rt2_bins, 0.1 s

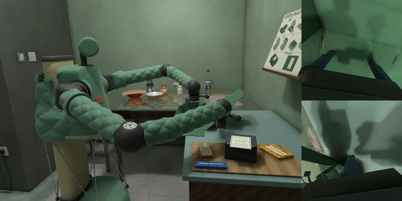R 888 -61 31, 2 71 -70, -3 -70 -71, 0. L 758 137 15, 7 0 -100, -3 -100 0, 109. Base. Camera 754 -1243 463, -21 95 -23, 98 20 -6

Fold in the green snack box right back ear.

0 128 128 128 128 128 128 255 128 128 128 128 128 128 0 128 128 128
